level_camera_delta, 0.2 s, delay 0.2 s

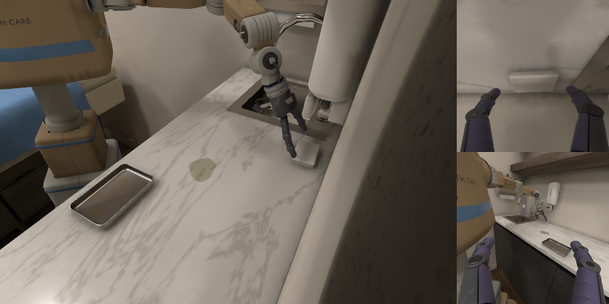R -611 275 497, 97 7 25, 26 -7 -96, 126, tips 0 -74 146, 0 74 147. L 209 437 582, 48 85 -23, 43 0 90, 114, tips 0 66 147, 0 -65 148. Camera 1400, 2 64 76, 100 -3 0

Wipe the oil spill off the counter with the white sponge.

R500500500500500500500 L525530490500501500495t500502498i500497498
